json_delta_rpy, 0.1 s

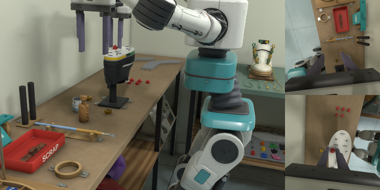R 464 -29 238, 0 0 -100, -100 1 0, 29. L 393 362 291, 0 0 -100, 100 -1 0, 70. Base. Camera -19 1282 485, 24 -91 -32, -96 -27 4

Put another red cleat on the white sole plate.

{"right": {"position": {"x": -1.6, "y": -6.1, "z": 9.1}, "rotation": {"roll": -0.1, "pitch": 0.0, "yaw": 2.4}}}
